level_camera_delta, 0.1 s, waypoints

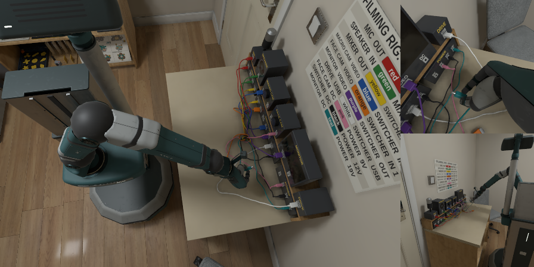R 214 882 209, 52 66 55, 28 47 -84, 0, tips 9 37 124, 16 57 125, 7 45 63. Base. Camera 996, 3 92 38, 100 -4 0

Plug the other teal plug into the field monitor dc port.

R500499501500500500500t502512496i502489496m500500500 B507500500
